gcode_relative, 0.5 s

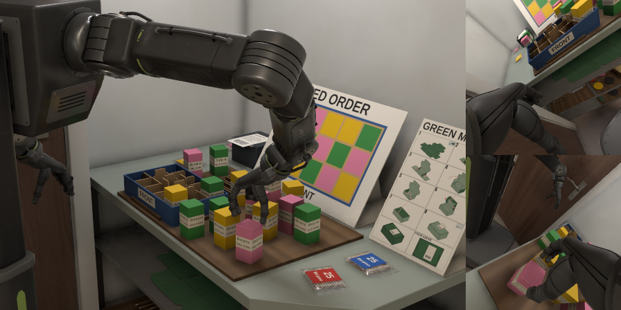R 278 -368 111, 1 0 -100, 13 99 0, 55, tips 13 5 105, 20 73 105, 5 74 105, -8 33 55, -17 33 50. L 239 156 54, -8 0 -100, -98 21 8, 81, tips 13 10 103, 18 -89 104, 3 -90 105, -11 -90 102, -24 -88 86. Base. Camera -823 -977 678, 81 48 -33, 51 -86 0

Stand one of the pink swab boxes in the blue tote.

T1 G91 G1 X0.8 Y0.7 Z-21.2 A-0.1 B0.4 C0.0 S40.1
T1 M100 (thumb) 0.0 8.1 0.0
T1 M100 (index) 0.0 -9.3 0.0
T1 M100 (middle) 0.0 -8.5 0.0
